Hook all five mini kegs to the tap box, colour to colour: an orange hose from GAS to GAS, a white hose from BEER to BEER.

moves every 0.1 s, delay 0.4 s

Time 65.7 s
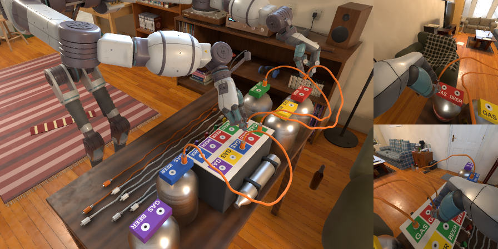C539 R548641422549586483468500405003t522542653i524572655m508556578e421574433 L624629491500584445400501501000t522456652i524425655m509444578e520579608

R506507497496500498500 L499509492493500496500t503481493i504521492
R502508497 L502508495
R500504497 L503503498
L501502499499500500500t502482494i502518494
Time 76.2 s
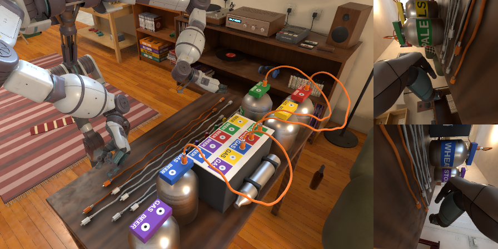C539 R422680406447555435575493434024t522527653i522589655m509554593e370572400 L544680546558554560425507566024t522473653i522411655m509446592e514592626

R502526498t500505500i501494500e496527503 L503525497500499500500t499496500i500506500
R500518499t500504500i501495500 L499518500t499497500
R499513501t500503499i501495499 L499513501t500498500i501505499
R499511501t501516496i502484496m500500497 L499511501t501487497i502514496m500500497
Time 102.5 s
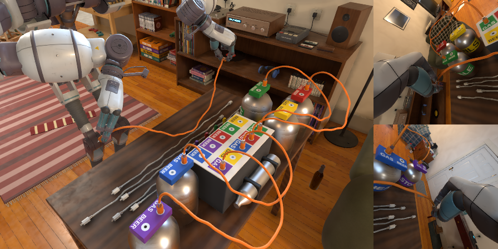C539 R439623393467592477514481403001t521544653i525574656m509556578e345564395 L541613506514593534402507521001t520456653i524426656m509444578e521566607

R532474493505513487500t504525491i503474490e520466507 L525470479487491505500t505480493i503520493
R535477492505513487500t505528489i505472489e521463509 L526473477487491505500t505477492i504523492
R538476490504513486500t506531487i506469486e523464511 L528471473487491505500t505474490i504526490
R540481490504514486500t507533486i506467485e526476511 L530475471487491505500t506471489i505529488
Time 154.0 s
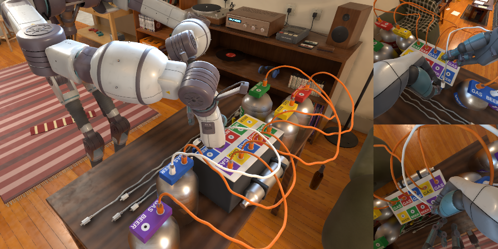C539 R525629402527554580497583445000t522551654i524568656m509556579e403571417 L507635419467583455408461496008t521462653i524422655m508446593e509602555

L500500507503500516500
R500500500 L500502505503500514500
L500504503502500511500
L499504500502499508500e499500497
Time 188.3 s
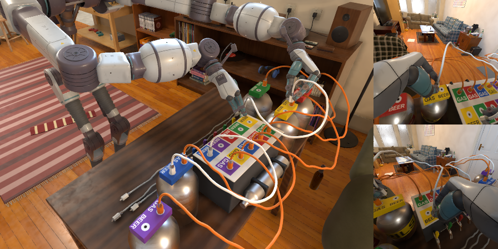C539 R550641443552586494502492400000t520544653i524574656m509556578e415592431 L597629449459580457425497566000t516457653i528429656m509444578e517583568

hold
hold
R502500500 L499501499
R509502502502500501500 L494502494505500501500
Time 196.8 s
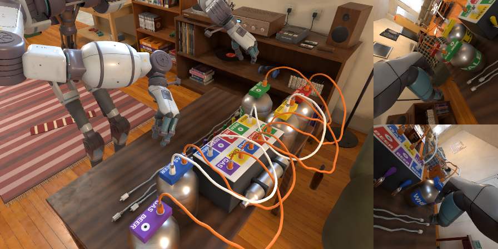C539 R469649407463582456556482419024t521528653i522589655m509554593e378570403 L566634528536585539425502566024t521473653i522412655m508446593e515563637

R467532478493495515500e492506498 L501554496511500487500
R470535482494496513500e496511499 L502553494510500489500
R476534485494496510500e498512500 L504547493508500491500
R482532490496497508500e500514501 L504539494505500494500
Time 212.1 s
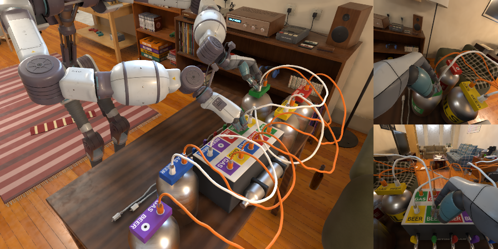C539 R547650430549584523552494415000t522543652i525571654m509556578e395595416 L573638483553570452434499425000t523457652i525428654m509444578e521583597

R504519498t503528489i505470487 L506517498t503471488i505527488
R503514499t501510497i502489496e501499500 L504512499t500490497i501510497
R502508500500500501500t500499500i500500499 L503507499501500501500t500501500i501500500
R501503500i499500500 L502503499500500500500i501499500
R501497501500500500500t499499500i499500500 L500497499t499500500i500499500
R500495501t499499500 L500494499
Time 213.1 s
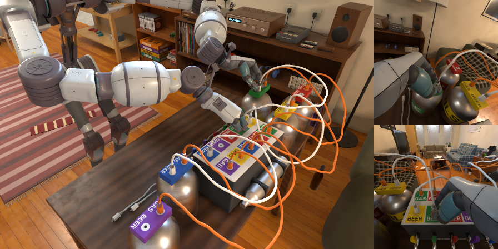C539 R547649430549584523552494415005t522539652i524574655m509556578e394594415 L573638483553570452434499425004t522460653i524425654m509444578e521582598

R483484492t499493501i498509501m499500510 L487485512i499493500m500500510e500490513
R479479491m500500508 L485481513m500500508e500490514
R474478490499499501500m500500503e477484484 L485480515501501500500m500500503e500491517
R467479488497499504500i500499500m500501502e475479482 L486481518502504500500m500500502e498490523
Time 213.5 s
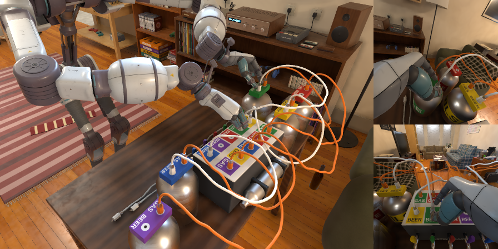C539 R544645429549584523551494414019t522531653i523586654m509554584e391592413 L571634485553570453434499425020t522470653i522413654m509446584e521580601

R460483487494499508500e473477483 L488485522504508500500e496489532
R455492487491498511500e473478485 L489492526505513500500e494490541
R453497486490498513500m500500501e475479486 L491499529506516500500e490491548
R454502485489498514500e478481489 L494507531507517500500e488493550
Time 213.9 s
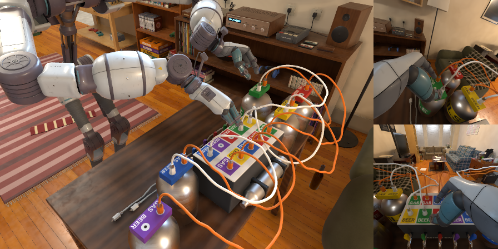C539 R533636425547585521552493415025t521527653i522590655m509554592e381585406 L565625491552571452432500427024t521473653i522411654m509446591e521576608

R457504485488498515500e481482491 L497510528507517500500
R460507485488498515500e485483494 L499513525507518500500
R462509485489499515500e487485495 L500516522506518500500
R464510484489499514500e489487496 L502517521506518500500
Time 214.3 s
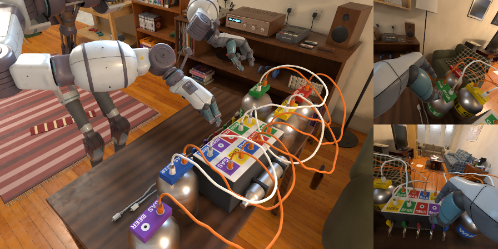C539 R513634419533594510555490417025t521527653i522589655m509554593e370577401 L561624503542575449419506442024t521473653i522411654m509446592e518572627

R466511484488498514500e491489496 L503519519507518500500
R467511484488498514500e493491497 L505519516507518499500
R468512484488499515500e495492498 L506520514506518500500
R469513484489499515500e496493499 L507520512506517500500
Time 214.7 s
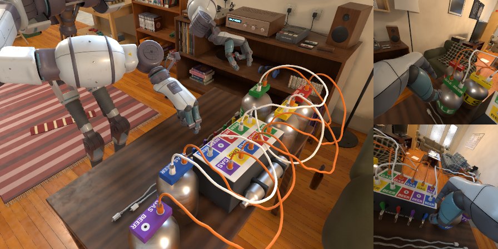C539 R496637412514599495559488420025t521527653i522589655m509554593e363571398 L560630512529580447407511465024t521473653i522411654m509446592e512570643

R470514484489498514500e496494499 L508521511507517500500
R470515483488498514500e497495499 L508524509507518500500
R470516482488499514500e498497499 L508523507507518500500
R471517481488499514500e499498500 L508523506506518500500
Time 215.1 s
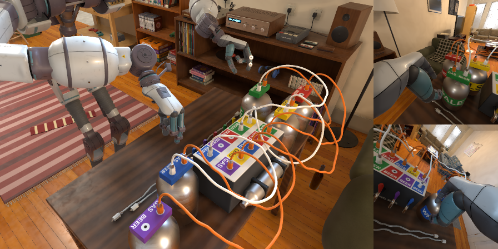C539 R482641405495598479563487424025t521527653i522589655m509554593e360568397 L562638518517585449401514491024t521473653i522411654m509446592e507570653

R471519480489499514500e499500500 L508524505506518500500
R472520479488499513500e499501500 L508525504507517499500
R471524478488499514500e500505500 L508527503507517499500
R471525476488498514500e500504500 L508527501506517500500
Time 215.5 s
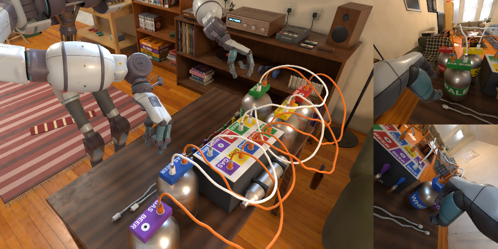C539 R468647397477590463568487427025t521527653i522589655m509554593e359567397 L564647521505590456403514518024t521473653i522411654m509446592e505570656

R471527474488498514500e500506500 L508529501507517500500
R472530474489499513500e502510501 L506530500507517500500
R474532473490499512500e502511501 L506529500506515500500
R478533476491499510500e504513502 L505528500504512499500
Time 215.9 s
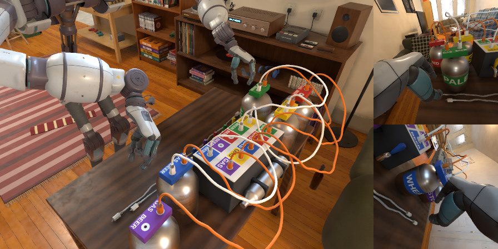C539 R455655388462577448572489431025t521527653i522589655m509554593e358568397 L567658523495593464410512543024t521473653i522411654m509446592e507569653

R483532479492499508500e505514502 L503526500503509499500
R489528485495499505500e506514503 L501521500502505500500
R492526490497499503500 L501518500
R496520493 L501513500
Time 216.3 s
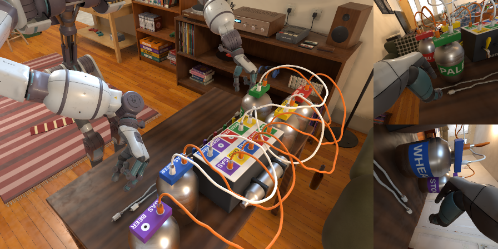C539 R444668376451561438574492434025t521527653i522589655m509554593e359572397 L569670523489596474422508562024t521473653i522411654m509446592e511568645

R497517497500500501500 L500512501
R499508498
hold
hold
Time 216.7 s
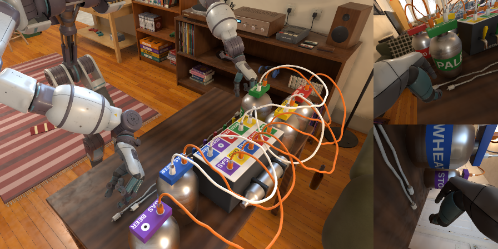C539 R440678371448555434575493435025t521527653i522589655m509554593e360578398 L570678524488596476425507565024t521473653i522411654m509446592e513569641

hold
hold
R500508499t500502500i500496500 L492509490t500499500
R501516498t500505500i501493500 L485516480t500495500i500504500
R501522498t500505500i501493500e508511504 L481521474500499500500t500492500i500507500
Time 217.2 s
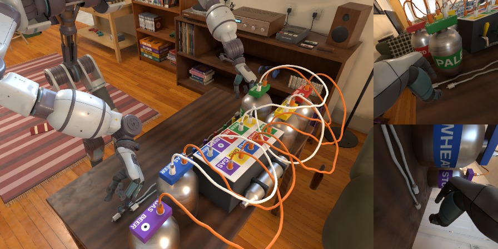C539 R440680371448554434575493435025t521527653i522589655m509554593e361579398 L570679524488596476425507565024t521473653i522411654m509446592e513570641

R502520497t500505500i501493500e509509504 L484519475t500495500i501509500
R501520498t500504500e507511504 L489520485500499500500t501492499i501508499m500500499
R500519500t500504500e506512504 L495520495t500501500i500499500m500500501
R500513500t500502499i500497499 L500514500t500499501i500500501
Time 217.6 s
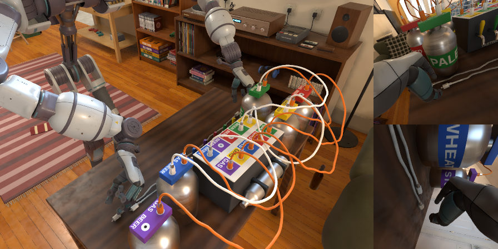C539 R440685370448554434575493434018t521531653i523583655m509554593e362582399 L565684517488596476424507565018t521469653i522414654m509446592e514575637

R500508501t500508498i501491497m500500497 L499508500t500498500i500503500m500500501
Rt500502500i500501500m499500500 L499503501t502480494i503520494m500500497
R500501500m500500501 L498501502t500499500i500501500m500499500
R500501500i499505501 L498501502t500493499i501505499m500500499
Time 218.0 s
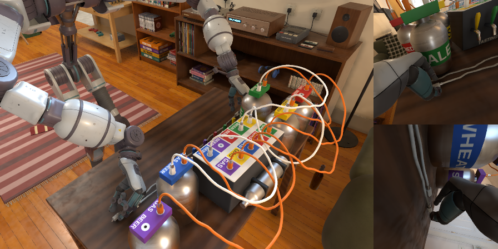C539 R440692370448554434575493434011t522536653i524578655m509554593e365586401 L562692513488596476424507564013t522465653i523418654m509446593e514581634

R500502500 L498503501t501487496i502512496m500500497
R500504500 L499505500t499505502i499494502m500500501
R500506500 L500506500t499511503i498488503
R500507500 L500509501t499514503i498486503
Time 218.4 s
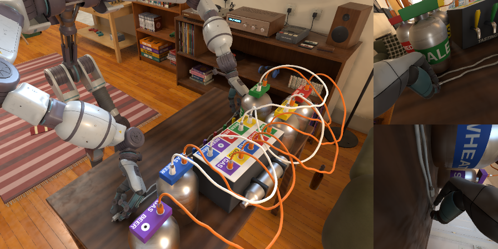C539 R440694370448554434575493435009t521538653i524579655m508554593e365587401 L561693514489596476424507564001t522457652i524427653m509446592e514582635

R501506500 L501508500i499492501
R500505500t501500500 L500508500t499507501i500499500
Lt498507502i500503500
R500504499t503499500 Lt498508502
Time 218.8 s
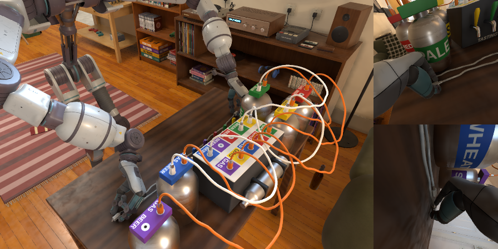C539 R440695370448554434575493435009t520537653i523579655m509554593e366588402 L561694514489596476424507564006t522459653i523420655m509446593e514583634

L500508500t498509502
Rt503501500 Lt499504501i500503499
Rt503504501i501496501 Lt500499501i501506500
Li501506500
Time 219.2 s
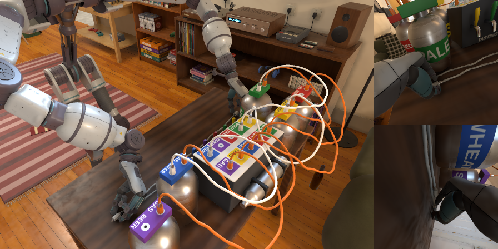C539 R440696370448554434575493435009t519538653i523579655m509554593e366589402 L561694514488596476424507564007t522460653i523420655m509446593e514583634

Rt503505500i501495500 Lt500499501i501505500
Rt502507499i501492499 Lt499502500i500502499
Rt502507500i501491499 Lt500494498i501510497m500500498
Ri501491499 Lt501485495i503518494m500501496
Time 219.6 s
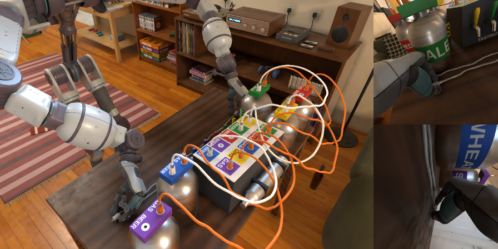C539 R440696370448554434575493435008t519539654i523578656m509554593e366589402 L561694514488596476424507564003t522458653i524424655m509446593e514583634

Rt502503499i501492498m500500499 Lt502479493i504523491
Rt503512495i503483494m500500496 Lm500500496
Rt504520492i505475490 Lm500500496
Rt504522492i505474490m500500496 Lm500500496
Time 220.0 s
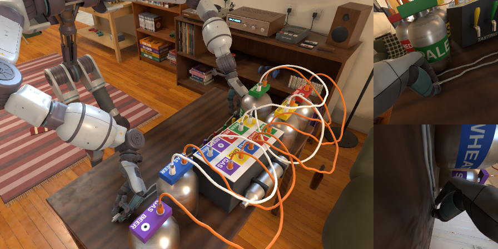C539 R440696370448554434575493435002t520544654i523576657m509554593e366589402 L561694514488596476424506564000t522458652i524428655m509446590e514583634

Ri505473490m500500496 Lt502479493m500500496
R499505500m500500496 L501507499
R499504501m500500496 L501502499m500500496
R499502501m500500496 L501498499
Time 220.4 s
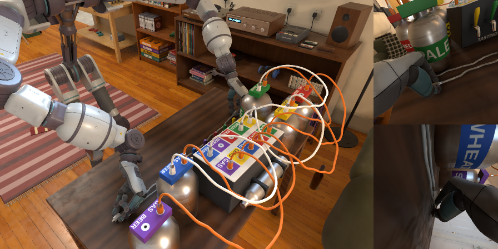C539 R440695370448554434575492435000t520545652i525575656m509554589e366589402 L561694514488596476424507564000t522458652i524429654m509446586e514583634

R498499503 L500497500m500499497
R496496505m500500496 L497497502t502482494i503518493m500499498
R493492507501500500500e496492497 L493498505t502489497i502511497m500499498
R491490509t506519494i498477491m500501497 L489503509t499501501i500501500m500499499
